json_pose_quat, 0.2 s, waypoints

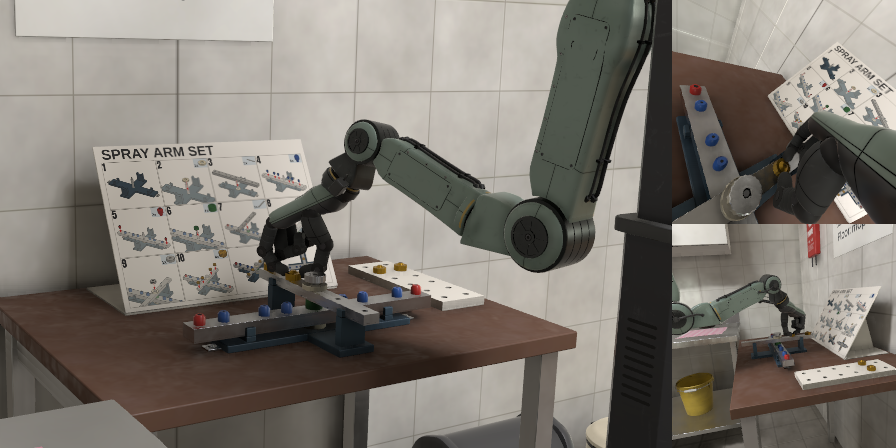R 563 184 76, 0 0 -100, 84 55 0, 8, tips 18 37 129, 24 73 130, 8 54 76, -14 51 67. Base. Camera -860 998 487, 83 -52 -19, -53 -85 3
{"arm": {"position": [0.563, 0.184, 0.076], "rotation": [0.001, 0.477, 0.879, 0.001], "gripper": 0.008, "thumb": [0.018, 0.037, 0.129], "index": [0.024, 0.073, 0.130], "middle": [0.008, 0.054, 0.076], "ring": [-0.014, 0.051, 0.067]}, "base": [0.000, 0.000, 0.000]}

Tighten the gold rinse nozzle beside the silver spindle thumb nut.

{"arm": {"position": [0.561, 0.185, 0.075], "rotation": [0.001, 0.494, 0.870, 0.000], "gripper": 0.000, "thumb": [0.025, 0.055, 0.119], "index": [0.027, 0.056, 0.121], "middle": [0.008, 0.053, 0.076]}}
